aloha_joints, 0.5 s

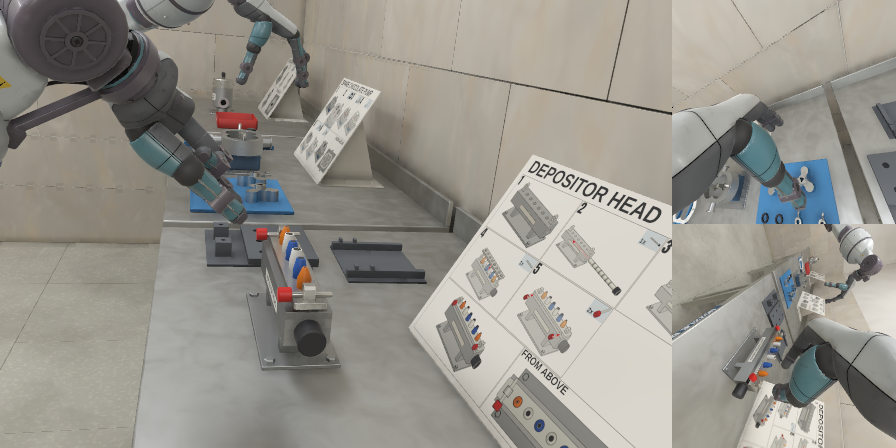R joints -17 66 93 99 116 -85 -93, 460 -750 222, 65 -24 -72, 34 94 0, 17, tips 21 31 153, 23 84 155, 9 54 93. L joints 141 12 -73 82 -114 98 -115, 819 -127 298, 0 0 -100, -100 0 0, 119, tips 21 13 152, 30 -130 154, 6 -130 154. Torso joints 279. Camera 207 -1337 399, 53 80 -29, 84 -53 9
[2.453, 0.210, -1.276, 1.425, -1.987, 1.705, -2.012, 1.00, 0.021, 0.013, 0.152, 0.030, -0.130, 0.154, 0.006, -0.130, 0.154, -0.305, 1.157, 1.623, 1.726, 2.019, -1.482, -1.621, 0.15, 0.021, 0.031, 0.153, 0.023, 0.084, 0.155, 0.009, 0.054, 0.093, 0.279]

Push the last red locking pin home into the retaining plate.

[2.453, 0.210, -1.276, 1.425, -1.987, 1.705, -2.013, 1.00, 0.021, 0.013, 0.152, 0.030, -0.130, 0.154, 0.006, -0.130, 0.154, -0.301, 1.142, 1.580, 1.801, 2.005, -1.423, -1.581, 0.15, 0.021, 0.032, 0.153, 0.022, 0.084, 0.155, 0.009, 0.054, 0.093, 0.279]
